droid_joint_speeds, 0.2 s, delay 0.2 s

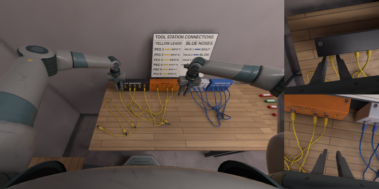R joints 80 51 -95 104 81 -79 55, 584 -299 117, 0 0 -100, 0 -100 0, 30. L joints 89 26 -117 78 95 -63 51, 682 188 63, -1 0 -100, 0 -100 0, 30. Torso joints 834. Base. Head 0 52. Camera 132 -1 702, 61 0 -79, 0 -100 0

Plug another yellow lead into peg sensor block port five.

[0.01, 0.00, -0.03, 0.11, -0.02, 0.01, -0.60, 0.76, 0.21, 0.20, -0.01, 0.58, -0.13, -0.05, 0.38, 0.76, 0.000, 0.000, 0.000, 0.00, 0.00, 0.00]
